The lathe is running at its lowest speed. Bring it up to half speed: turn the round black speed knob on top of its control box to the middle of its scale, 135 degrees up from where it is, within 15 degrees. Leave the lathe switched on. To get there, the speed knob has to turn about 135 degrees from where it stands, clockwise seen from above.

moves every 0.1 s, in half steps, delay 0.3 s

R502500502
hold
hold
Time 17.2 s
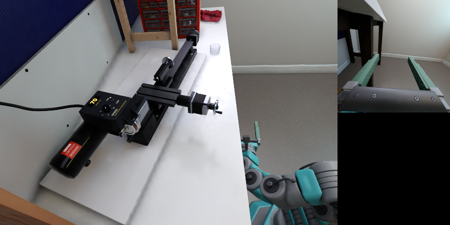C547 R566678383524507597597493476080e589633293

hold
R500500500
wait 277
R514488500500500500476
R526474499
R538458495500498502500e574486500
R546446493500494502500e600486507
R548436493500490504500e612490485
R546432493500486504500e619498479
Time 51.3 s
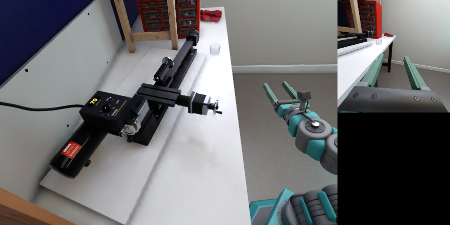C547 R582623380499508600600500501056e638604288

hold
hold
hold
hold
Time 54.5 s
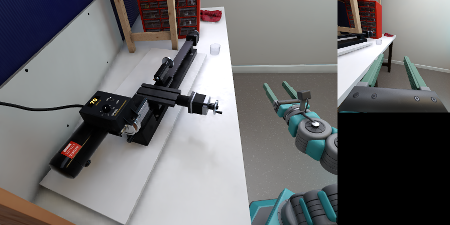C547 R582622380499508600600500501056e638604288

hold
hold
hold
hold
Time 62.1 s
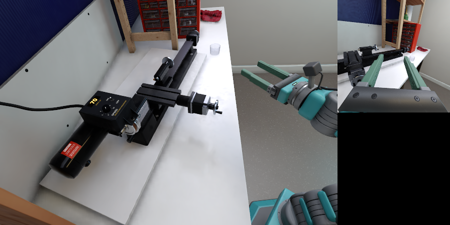C547 R549591367448503585585500552056e645598296

R405466458510464510500e464492509
R407470458510464510500e460492513
R407476458508464510500e457494529
R407480460506462508500e457498557
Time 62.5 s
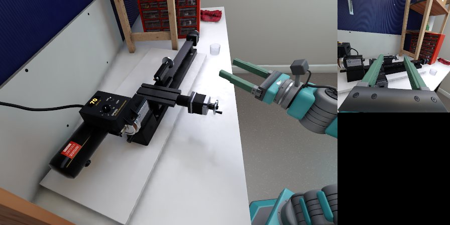C547 R531583359430495571571500570056e638595298

R411482462504462506500
R413484462502462504500
R417488466500462500500
R427490470500464496500
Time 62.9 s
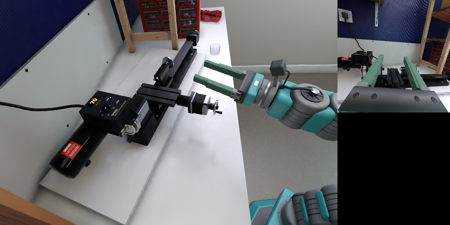C547 R508576348413485548548500588056e628594304

R441496474498468492500
R452496481498472490500
R458502485498474486500
R466502489498474482500
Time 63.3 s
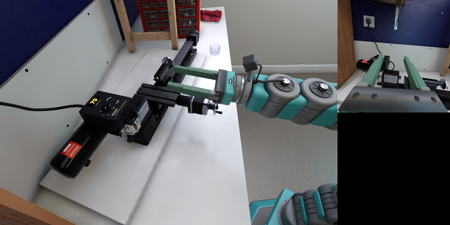C547 R490573340404486523523500597056e617591312

R476506491499478480500
R482506496498484482500
R488506496500486486500
R494504498500490490500
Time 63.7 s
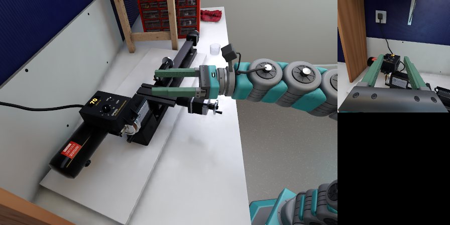C547 R481573336400497505505500600056e604586305

R496504502498494494500
hold
R502498502
hold
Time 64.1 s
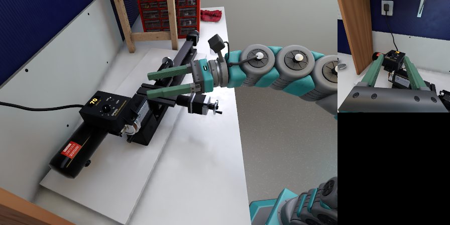C547 R478574335400508496496500600056e597584306

hold
hold
hold
R504496502
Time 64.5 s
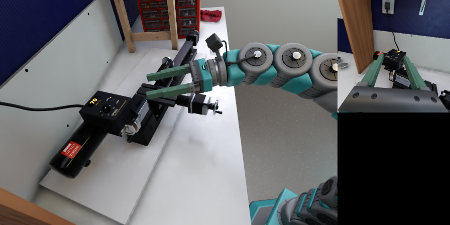C547 R477574335401509494494501600056e596584307

hold
R504498502
hold
hold
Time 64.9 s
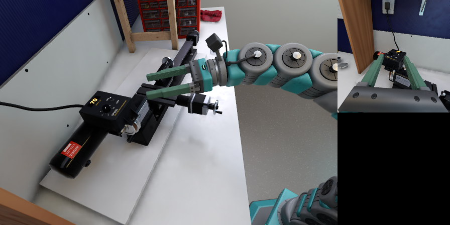C547 R477574335401509494494501600056e596584307

hold
hold
hold
hold
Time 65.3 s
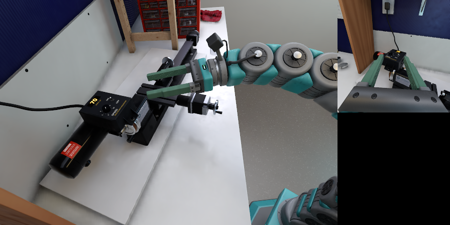C547 R478574335401509494494500600056e597584307

hold
hold
hold
hold
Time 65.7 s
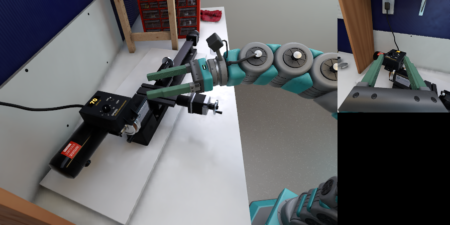C547 R478574335401509494494500600056e597584307

hold
hold
hold
hold
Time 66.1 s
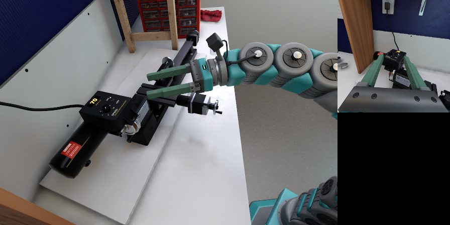C547 R478574335401509494494500600056e597584307

hold
hold
hold
hold
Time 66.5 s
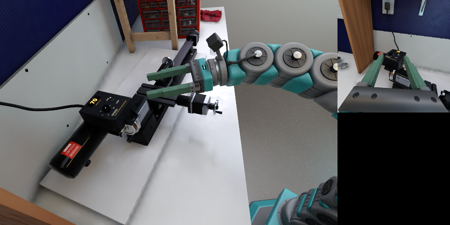C547 R478574335401509494494500600056e597584307

hold
hold
hold
hold
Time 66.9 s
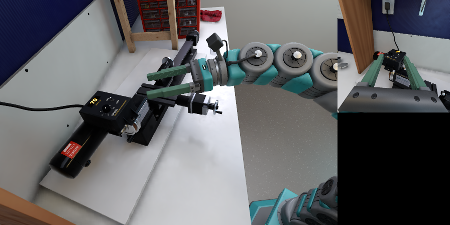C547 R478574335401509494494500600056e597584307

hold
hold
hold
hold
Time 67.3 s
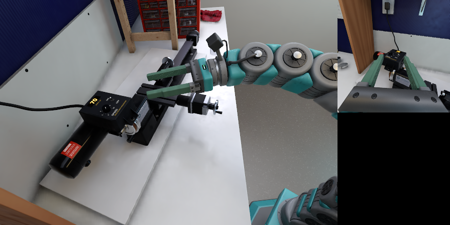C547 R478574335401509494494500600056e597584307

hold
hold
hold
hold
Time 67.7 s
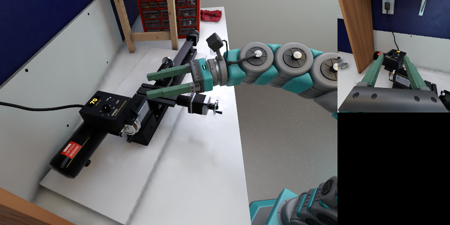C547 R478574335401509494494500600056e596584307

hold
hold
hold
hold
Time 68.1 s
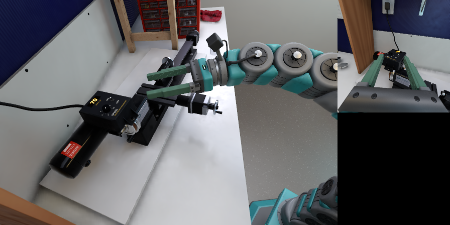C547 R478574335401509494494500600056e597584307

hold
hold
hold
hold
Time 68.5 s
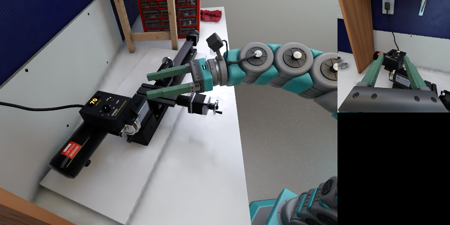C547 R478574335401509494494500600056e597584307

hold
hold
hold
hold
